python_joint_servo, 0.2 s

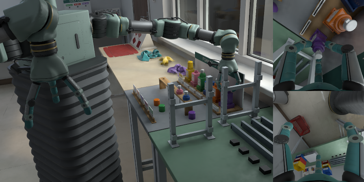R joints 99 55 -79 112 -127 132 101, 437 -285 334, 0 0 -100, 0 100 0, 142, tips 0 -82 147, 71 41 147, -71 41 147. L joints 73 58 -83 49 -120 94 87, 522 582 101, 0 0 -100, -57 82 0, 42, tips 0 29 146, 25 -14 146, -26 -14 147. Torso joints 423. Base. Camera 1024 -613 620, -63 68 -37, 76 65 -9
right.servo_j([1.723, 0.965, -1.384, 1.961, -2.208, 2.298, 1.761])
right.gripper.move(0.142)
right.move_thumb(0.000, -0.082, 0.147)
right.move_index(0.071, 0.041, 0.147)
right.move_middle(-0.071, 0.041, 0.147)
left.servo_j([1.278, 1.004, -1.447, 0.851, -2.096, 1.636, 1.523])
left.gripper.move(0.042)
left.move_thumb(0.000, 0.029, 0.146)
left.move_index(0.025, -0.014, 0.146)
left.move_middle(-0.026, -0.014, 0.147)
torso.move(0.423)
base.move(0.000, 0.000, 0.000)

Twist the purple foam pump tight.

left.servo_j([1.278, 1.004, -1.448, 0.852, -2.096, 1.636, 1.522])
left.gripper.move(0.033)
left.move_thumb(0.000, 0.025, 0.146)
left.move_index(0.021, -0.012, 0.146)
left.move_middle(-0.021, -0.012, 0.147)
